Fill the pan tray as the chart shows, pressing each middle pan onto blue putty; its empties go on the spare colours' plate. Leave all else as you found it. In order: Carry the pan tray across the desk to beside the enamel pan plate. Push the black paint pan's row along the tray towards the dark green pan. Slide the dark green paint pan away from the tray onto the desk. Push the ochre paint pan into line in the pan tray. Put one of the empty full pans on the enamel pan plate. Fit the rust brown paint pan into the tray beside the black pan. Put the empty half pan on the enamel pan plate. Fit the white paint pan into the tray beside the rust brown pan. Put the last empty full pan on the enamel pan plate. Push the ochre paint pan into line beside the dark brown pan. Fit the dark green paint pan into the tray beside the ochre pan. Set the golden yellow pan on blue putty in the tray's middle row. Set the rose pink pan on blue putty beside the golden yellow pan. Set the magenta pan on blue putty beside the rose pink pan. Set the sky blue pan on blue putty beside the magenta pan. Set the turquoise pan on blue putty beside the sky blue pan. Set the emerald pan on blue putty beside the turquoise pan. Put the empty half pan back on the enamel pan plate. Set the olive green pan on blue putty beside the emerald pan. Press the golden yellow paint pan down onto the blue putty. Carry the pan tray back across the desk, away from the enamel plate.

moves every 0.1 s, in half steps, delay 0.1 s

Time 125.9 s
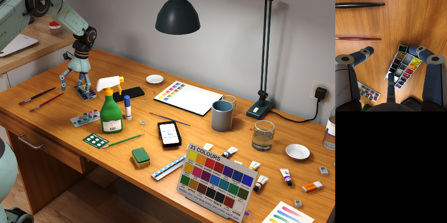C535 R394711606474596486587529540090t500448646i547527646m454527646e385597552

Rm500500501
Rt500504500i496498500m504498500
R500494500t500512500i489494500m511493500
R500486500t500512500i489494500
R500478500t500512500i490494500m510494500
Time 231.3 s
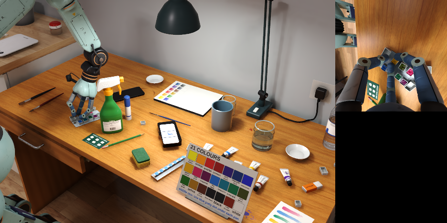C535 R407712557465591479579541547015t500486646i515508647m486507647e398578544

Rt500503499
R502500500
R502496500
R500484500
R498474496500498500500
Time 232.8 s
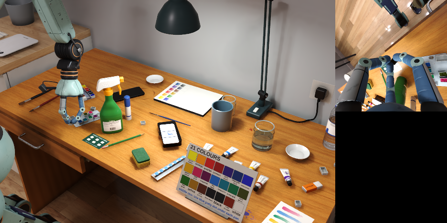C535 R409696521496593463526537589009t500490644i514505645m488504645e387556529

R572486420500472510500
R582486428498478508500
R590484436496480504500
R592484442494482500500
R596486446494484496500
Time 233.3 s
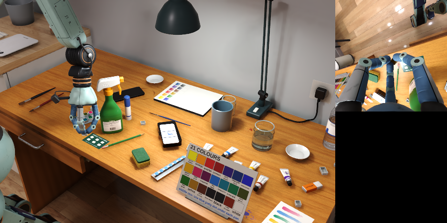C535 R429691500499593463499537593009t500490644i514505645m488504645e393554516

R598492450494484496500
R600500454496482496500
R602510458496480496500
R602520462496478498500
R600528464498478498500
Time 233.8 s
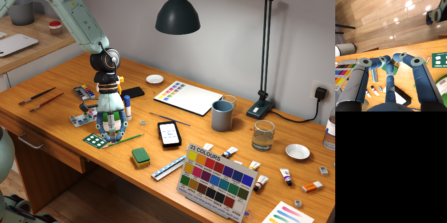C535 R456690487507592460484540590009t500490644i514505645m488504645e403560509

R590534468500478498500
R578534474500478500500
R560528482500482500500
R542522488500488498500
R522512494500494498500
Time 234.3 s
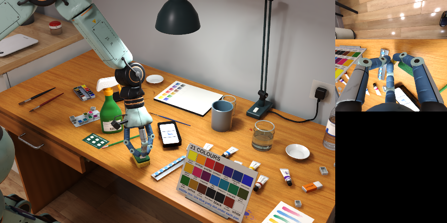C535 R478698480514591462466541585009t500490644i514505645m488504645e415573504

R508504498
hold
hold
hold
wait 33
R502502498
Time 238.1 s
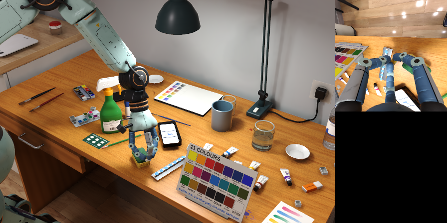C535 R481700479516591462464541584009t500490644i514505645m488504645e417575503

R516512482
R530524466
R532530462
R526528468
R514520484
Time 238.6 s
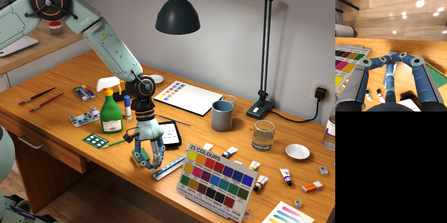C535 R487705472516591462464541584009t500490644i514505645m488504645e421580500

R504514494
R500510500
R500506500
hold
hold
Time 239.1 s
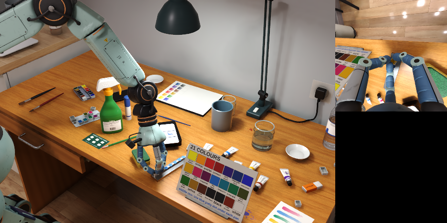C535 R488708471516591462464541584008t500490644i514504645m488503645e423583498

R500496500i493500498
R498488502
R482478510
R460468522500498502500
R442458532
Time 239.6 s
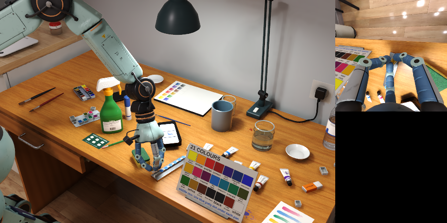C535 R485704472516591462464541584009t500490644i514506646m488503645e421581499

R428452538498498502500
R418450544498498502500
R414450546500496504500
R412454548500496504500
R410458550498496504500
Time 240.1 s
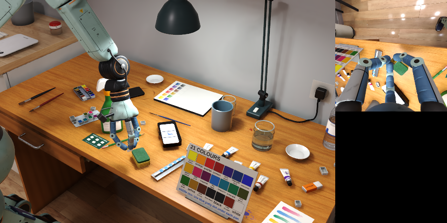C535 R464691484516591462461541582009t500490644i514506646m488503645e407563506

R408464552
R406472552500496504500
R404486552500496504500
R404500554500496504500
R408514558500496504500
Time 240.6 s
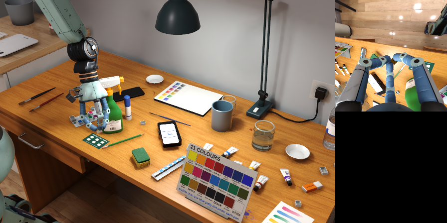C535 R438684498516591462457541580009t500490644i514506646m488503645e390550513

R414524566500494504500
R424528576500494502500
R434526584500496502500
R444522594500496502500
R456520600
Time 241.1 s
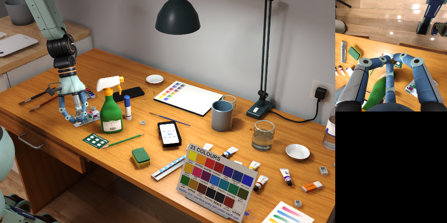C535 R417690518517591462452541578009t500490644i514506646m488503645e382550525

R467518606500498502500
R475516608500498502500
R479516610500496502500
R483516610500496504500
R485516608500498504500
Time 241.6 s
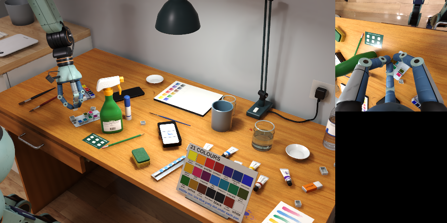C535 R409694547517591461450542576009t500490644i514506646m488503645e377557540

R485518608500496506500
R483520610498496506500
R485518608498496506500
R485518606498496508500
R485520606496496510500
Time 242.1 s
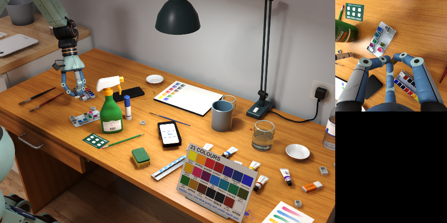C535 R404699577513590459445541573009t500490644i514506646m488503645e375570555

R485522608496494510500
R487522608498494508500
R486520600498496508500
R488518588498496508500
R492514568498496506500
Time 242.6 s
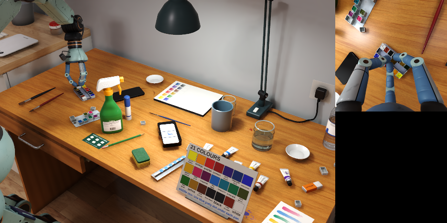C535 R399704606507589456438539569009t500490644i514506646m488503645e373590569

R494510548498498504500
R498504526500498502500
R500502508
hold
hold
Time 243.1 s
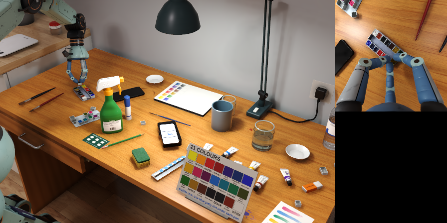C535 R398706614506589455436538567009t500490644i514506646m488503645e372602574

hold
hold
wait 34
R500508498500498500500
R498516498500496500500
R498516500
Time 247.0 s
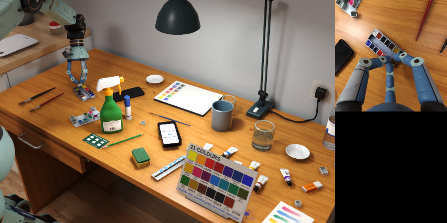C535 R398707614506589455435538566009t500490644i514506646m488503645e372602574

R500512500
R500506500506500494500
R498504498510500486500
R494504498516500478500
R490506498518500472500
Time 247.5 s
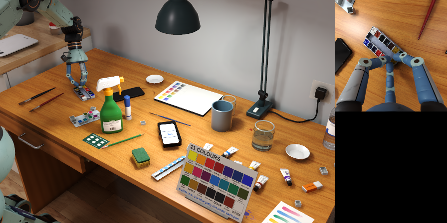C535 R398710614513591460438539568009t500490644i514506646m488503645e371600574

R492506498514500478500
R494506498508500490500
R498504500502500496500
R500502500
hold
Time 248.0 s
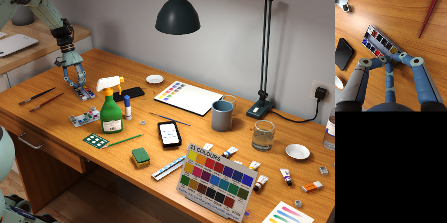C535 R397711614525591468443541571008t500490644i513505646m488503645e366593573

hold
hold
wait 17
R502500498t500497501i497501499m503502499
Rt500493502i501503500m498505500
Rt500491502i503504501m496506501
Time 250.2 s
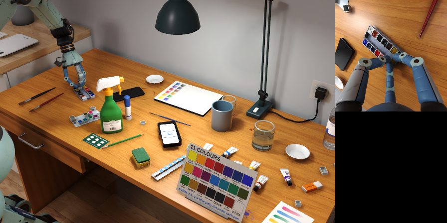C535 R397711614525591468443541571010t500489644i513506646m487503645e366593573

Rt500493502i504504501m495506501
Rt500496501i505505502m495505502
Rm495505502
Ri505505502m496505502
R500500500m496505502
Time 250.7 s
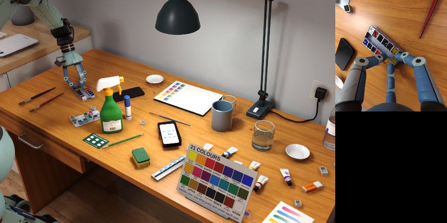C535 R397711614525591468443541571020t500481647i516508646m484508646e366593573

R502494500
R502488496500504500500i504504502m496504502
R506482484500516500500i501501501m498501501
R512480470500532500500i498498500m501498500
R518480456500546500500i497497499m502497499
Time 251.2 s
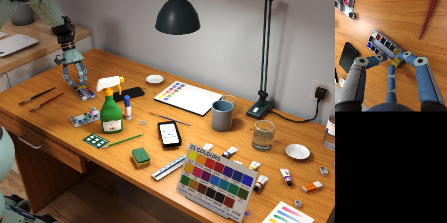C535 R398707611522591466449541576028t500481647i520513648m480513648e367591572

R524478444500556500500
R526480438500562500500
R526484436500566500500
R528490432498566500500m501500500
R530494430498566502500
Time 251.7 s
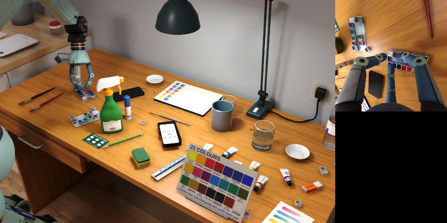C535 R404702595501591460499540591024t500481647i517510647m482510647e376585565

R528502430500566502500
R528506430500566500500
R526512430500564500500
R526516434500564500500
R524518440498558500500
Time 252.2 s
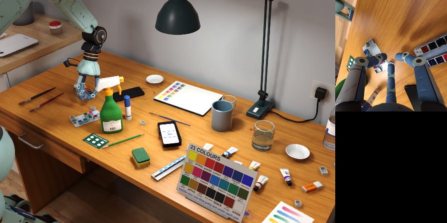C535 R411704576476591467552541575023t500481647i517510647m483510647e389580554

R520518446498552500500
R516516462500538500500
R512512474500526500500
R506508486500514500500
hold
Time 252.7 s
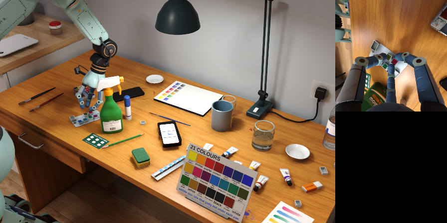C535 R415708565465591478577541549023t500480647i517510647m483510647e399580546

hold
R500500500
R502504492
R506506486
R506510490
R502512498
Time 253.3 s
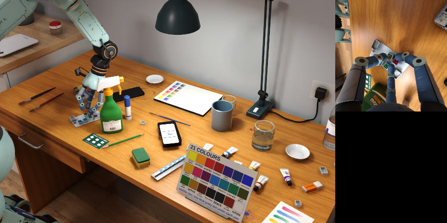C535 R416709563465591478577541549023t500481647i517510647m483510647e400580545

R498512500
R498508500
R500504500
R500502500
hold
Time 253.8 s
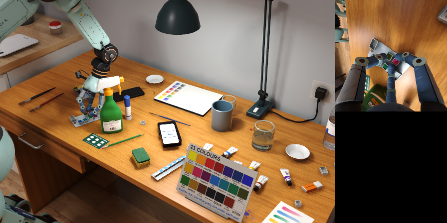C535 R416712563465591478577541549023t500480647i517510647m483510647e401582546

hold
R502500500t500505500i495497500m505497500
R502502502
R502502502t500505500i495497500
Rt500501500i498499499m502499499
Rt500503498i494498496m506497496
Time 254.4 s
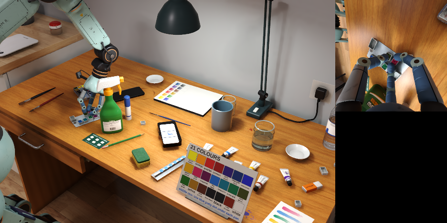C535 R416712563465591478577541549016t500485647i515507647m485508647e401583546

R502500500t500504498i492497496m508497496
Rt500505498i491496496m509496496
hold
R500498500
R500494500
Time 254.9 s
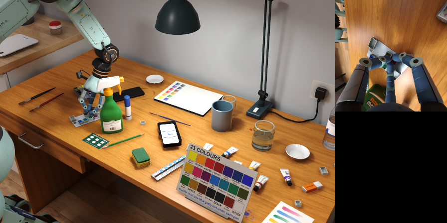C535 R417712563465591478577541549009t500490645i513504646m487505646e401583546

R500486500i493499497
R502476502
R516466504498498502500
R536460506496496504500m507499497
R554450508494494506500
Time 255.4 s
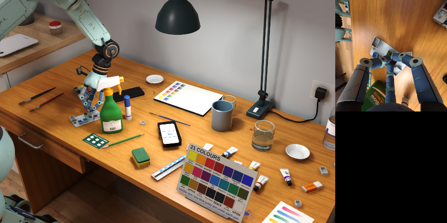C535 R418707563465591477576542549008t500491644i513504646m487504646e400580545

R566440508492492506500
R574434506490488506500
R578434502490486506500
R584436496492486504500
R588440490496482502500
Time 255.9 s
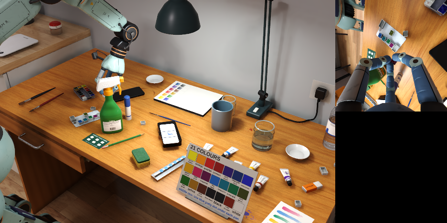C535 R436690565463587468569549552008t500491644i513504646m487505646e404584543

R588452478500478498500
R588464464502476494500
R584480448506474492500
R578498434508472492500
R572514426504476496500
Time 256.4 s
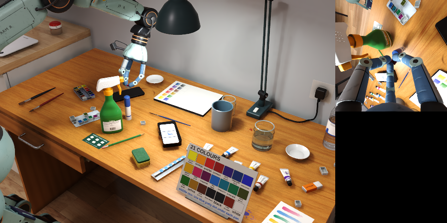C535 R460678557472588462559547566008t500491644i513504646m487505646e411588538

R568524424500482500500
R564536424494488502500
R558542422488494506500
R550550422484498508500
R544554420482502510500
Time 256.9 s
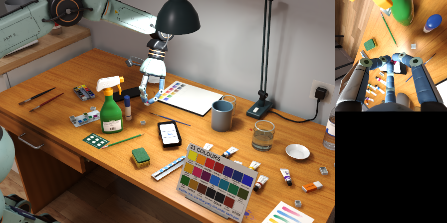C535 R479685536477587457548549573008t500491644i513504646m487505646e420598529

R536552414486508508500
R530546408492514504500
R520536402500520500500
R510530400506524498500
R504522400512528494500
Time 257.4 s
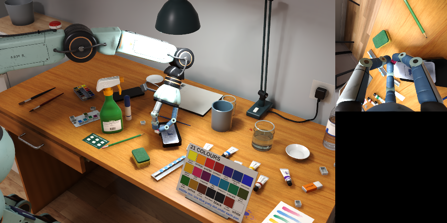C535 R488698511467581452551558563008t500491644i513504646m487505646e429621517

R498514404514530488500
R494506416514526486500
R492502434514522488500
R494500452512518490500
R496500466508512492500
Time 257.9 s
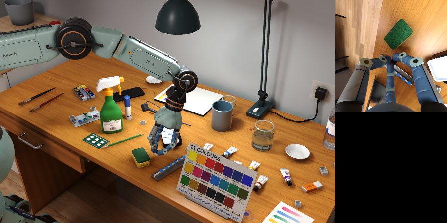C535 R487702487465589472571545554008t500491644i513504646m487505646e431608500

R496500482
hold
hold
R510506482
R518514464
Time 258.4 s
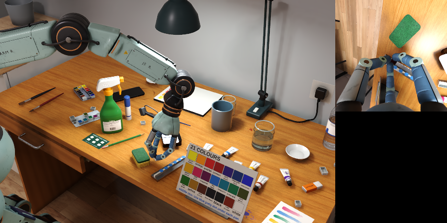C535 R486702483466591477575541552008t500491644i513504646m487505646e431604497

R520518462
R516520470
R508516482
R502512494
R500510500
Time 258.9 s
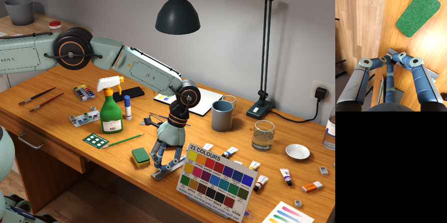C535 R491707475466591477575541552008t500491644i513504646m487505646e433613492

R500506502
hold
hold
R500496500
R502488504
